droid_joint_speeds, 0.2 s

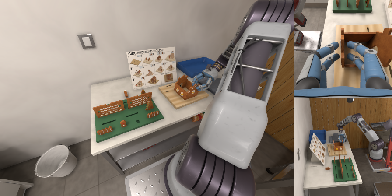R joints 54 49 78 22 93 -64, 665 -368 116, -4 70 -71, 100 5 0, 20, tips 18 -18 147, 18 18 147, -18 18 147, -18 -18 147. Torso joints 406. Base. Camera 290 159 531, 67 -27 -69, -38 -93 0

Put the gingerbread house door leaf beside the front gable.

[0.00, -0.10, -0.03, 0.00, 0.11, 0.05, 0.84, 0.000, 0.000, 0.000, 0.000, 0.000, 0.000, 0.000, 0.000, 0.000, 0.000, 0.000, 0.000, 0.000, 0.000, 0.000, 0.00]
